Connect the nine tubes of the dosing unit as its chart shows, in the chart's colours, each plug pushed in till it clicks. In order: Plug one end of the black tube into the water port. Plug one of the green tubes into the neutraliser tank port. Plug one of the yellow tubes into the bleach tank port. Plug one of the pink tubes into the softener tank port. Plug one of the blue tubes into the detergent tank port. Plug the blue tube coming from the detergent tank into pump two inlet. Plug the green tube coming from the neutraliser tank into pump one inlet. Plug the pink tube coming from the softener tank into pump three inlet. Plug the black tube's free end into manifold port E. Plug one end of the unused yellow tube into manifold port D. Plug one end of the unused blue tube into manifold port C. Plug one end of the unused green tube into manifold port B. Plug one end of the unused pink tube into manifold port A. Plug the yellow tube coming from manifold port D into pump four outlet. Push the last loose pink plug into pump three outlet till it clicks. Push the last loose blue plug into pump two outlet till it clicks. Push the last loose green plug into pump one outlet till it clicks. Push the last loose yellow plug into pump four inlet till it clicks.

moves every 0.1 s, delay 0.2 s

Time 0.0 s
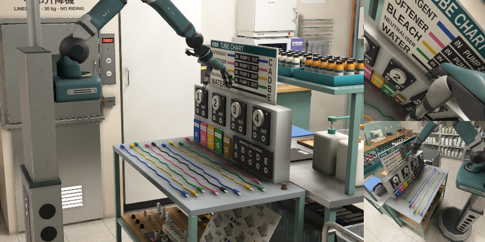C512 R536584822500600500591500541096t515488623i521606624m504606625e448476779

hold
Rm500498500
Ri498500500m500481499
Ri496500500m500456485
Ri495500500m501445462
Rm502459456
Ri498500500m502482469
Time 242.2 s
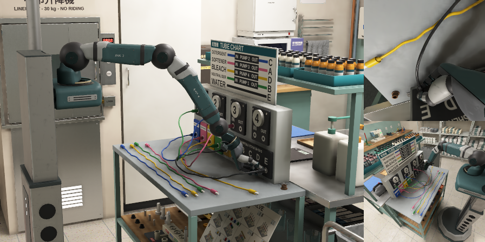C512 R576656747588531464490587548001t513537624i517560625m507545562e480545755

hold
hold
hold
hold
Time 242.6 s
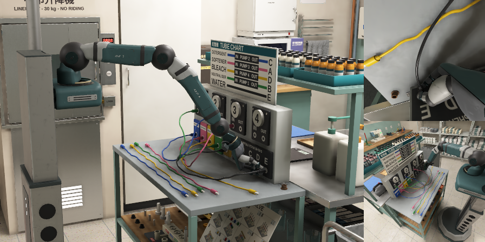C512 R577657747588531464489587548001t513536624i516560625m507545562e480545755

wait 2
Rt507529487
hold
R502499500500500500500
hold
Rt505524490i504476489
R501499500t502510497i501490497
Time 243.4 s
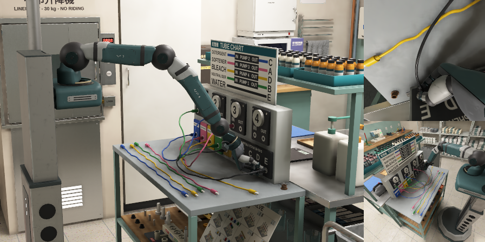C512 R577657747588531464489587548001t514536624i516560625m507545562e480545755

R499500501t500499500i500501500
R498500500500500500500t500497500i500503500
R497500499499499501500t500496500i500503500
R493500498498498504500i500502500
R489500497498497505500
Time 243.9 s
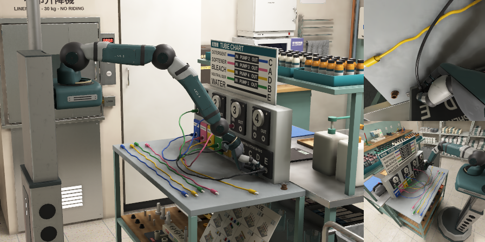C512 R576657747588531464489587548006t513533624i516564625m507545562e480544755

R490500496498498505500t501497500i500499500m500499505
R492500496498498504500i499500500m500499506
Rt501498500m500500506
Rm500500503
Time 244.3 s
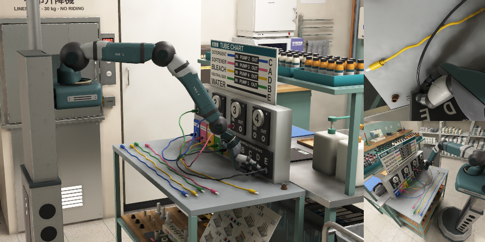C512 R572657746587536466481588544009t514530624i516564625m507544566e480541755

R500500500500500501500t501499500m500500502
Rm500500502
hold
Rt500504500i500496500m499500505
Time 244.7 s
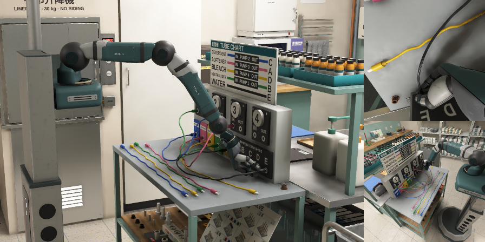C512 R572657746587537466480588544011t515529624i515565625m507544570e480541755

R500501500
Ri501495500
R500501500t500503500i501495500m500500501
Rt500503500i500495500
Rt500503500i500495500
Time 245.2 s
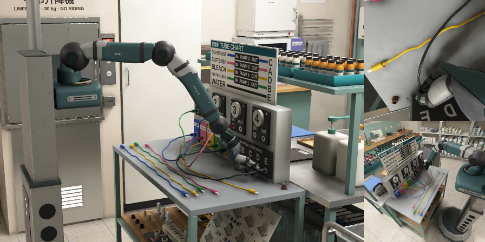C512 R572657746587537466480588544004t515532624i516560625m506544574e480541755

Rt500503500i500495500
Ri500496499
Rt501512496i502487495m500500498
Rt502523491i504477489m500500497
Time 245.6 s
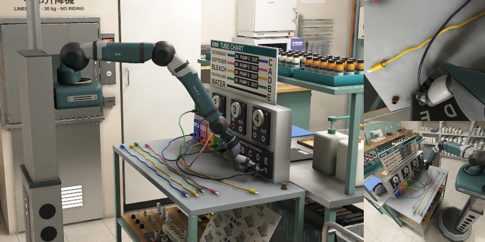C512 R572657746587537466480588544000t515535624i516556626m506544574e480541755

Rt503527489i505473487m500500497
Ri505473486m500500497
Rt503527488i505472486m500500497
Rm500500497
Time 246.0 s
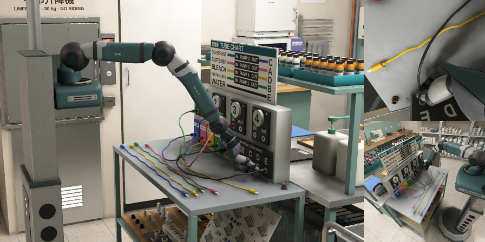C512 R572657746587537466480588544000t516537624i517554626m506544571e480541755

R502500500m500500497
R503500500
R505499501t503529487i506470484m500500497
R508498503t504532484i507467481m500500497
R509497504500499499500t504534483i507465480m500500497
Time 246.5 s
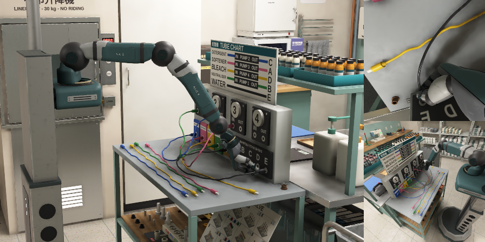C512 R572657746586537466480587544000t515537624i516554626m506544567e480542755

R511497504m500501497
R513497505
R514497505
R512496504
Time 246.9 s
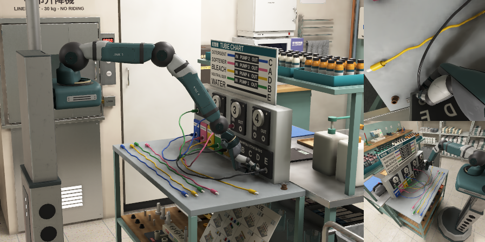C512 R573657746587537466480587544000t516537624i517554626m506545563e480543755

R513496504
R514496504
hold
R514496504
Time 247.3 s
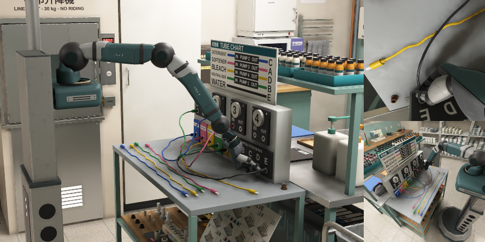C512 R574657747586538466479587544000t517537624i517554626m506545563e480543755

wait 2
R506498501
R499501498
R498501498500500499500
hold
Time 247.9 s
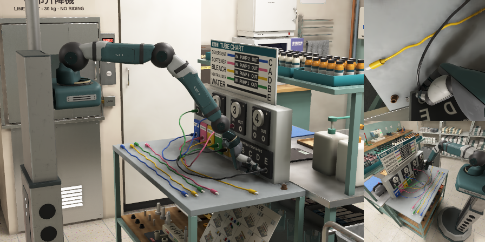C512 R573657746587537466480588544000t517537624i517554626m506545563e480542755

R500500499
R500500499500500500500
Rt504535482i507465479
hold
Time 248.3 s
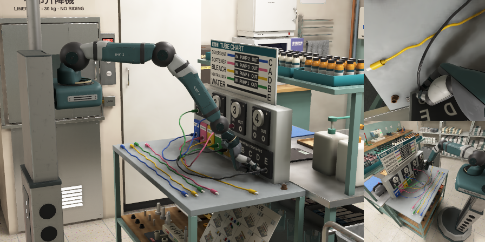C512 R573657746587537466480588544000t516537624i517554626m506545563e480542755

Rt503532485i506468482m500500501
Rt502517493i503484492m500500502
R496498502t500499499i500504498m500499506
R491494507500499500500t500492500i499511499m500499510
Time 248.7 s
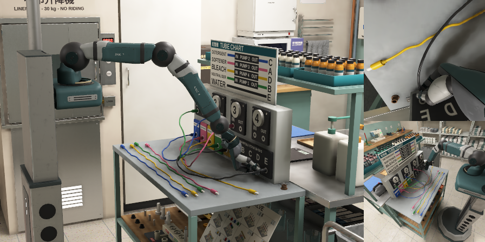C512 R573657746587537466480588544000t515537624i517554626m506545563e480542755

R482489509t500491501i498511500
R476483504t500492501i498509501m500500505
R469481495502504499500t500497501i499503501m500500502
R462480486506511498500i499500500
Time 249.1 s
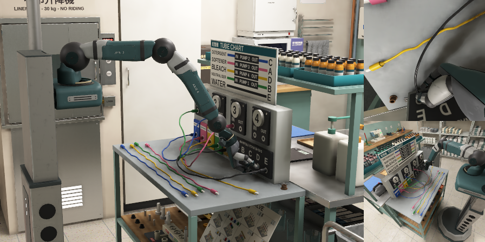C512 R568654748587537467480588544009t515530624i516564625m506544573e480534756

R459483483512519497500t500501500i500499500
R463490484517526495500
R468496485521530494500
R471499485522531493500
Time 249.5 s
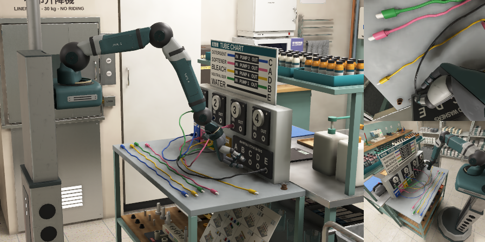C512 R552646743581538455493582557011t515528625i515565625m506544574e477520753

R472498485522530493500
R471498485522530493500
R471497485523530492500
R471498485523530492500
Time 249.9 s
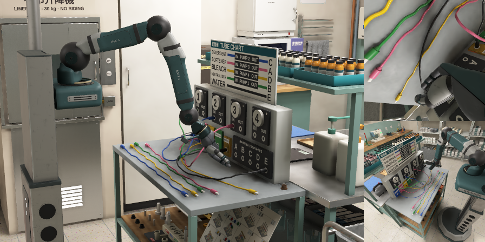C512 R539646736561549438529559575011t515529625i515565625m506544574e475516749

R472498484523529492500
R472497483523529491500
R471500482522528491500
R470506482521527491500
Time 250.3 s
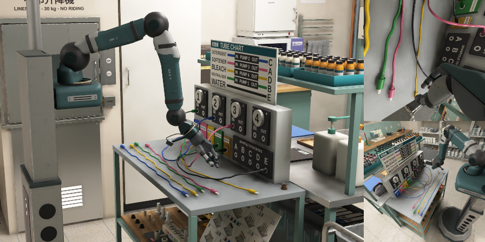C512 R526645730539565435566529569011t515529625i515565625m506544574e473513744

R469514483517523492500
R471522484512517494500
R476525487506511497500
R483522490503506499500
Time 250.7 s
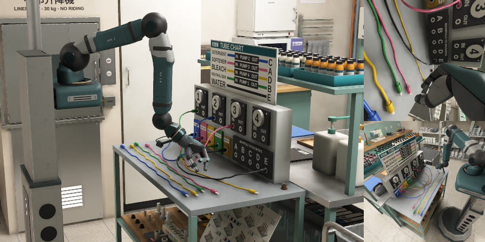C512 R512651722525579444590502543011t515529625i515565625m506544574e474518736

R490515494
R496507497500501500500
R499501499
hold
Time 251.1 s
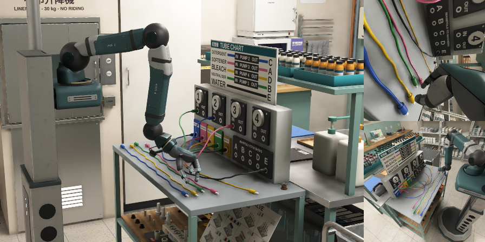C512 R507658719523581445593500538011t515529625i515565625m506544574e475525733

hold
R502506496499500500500
R503513492499501500500
R504518489499501500500
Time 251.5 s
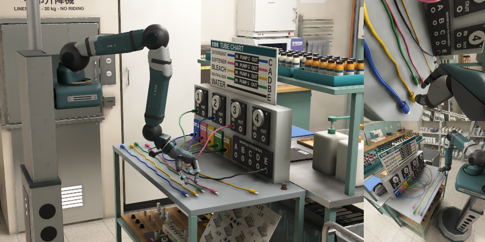C512 R508659718523580444593500538011t515529625i515565625m506544574e475526732

R504517489499501500500
R502513491499501500500
R501509494
R502507495500501500500
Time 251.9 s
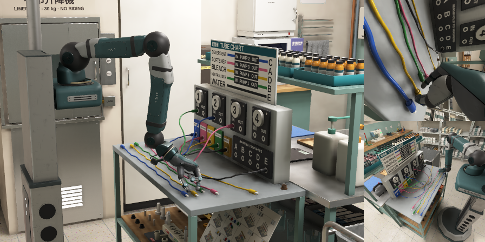C512 R509665714522579443593501536011t515529625i515565625m506544574e475533730

R502506496
hold
R500504499500500500500
hold
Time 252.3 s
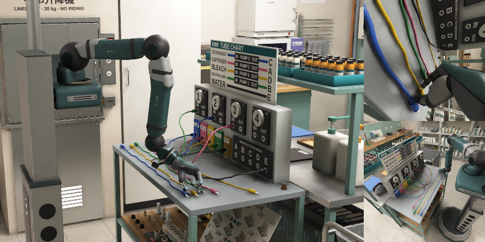C512 R510667713521579443594500535010t514529625i515565625m506544574e475534729

Rt502500500
Rt502505500i501496501
Rt501505500
Rt501506500i501495500
Rt501505500i501492500
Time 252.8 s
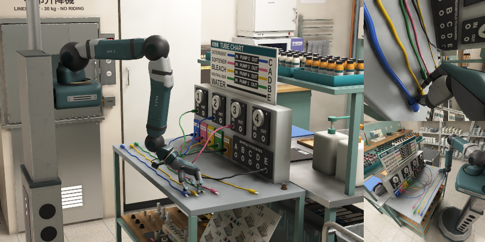C512 R510666713522579443594500535008t514531625i515564626m506544574e476534729

Rt501500500i501494500
Rt501510497i502487496m500500499
Rt502521492i504478490m500500497
Rt504529487i506471485
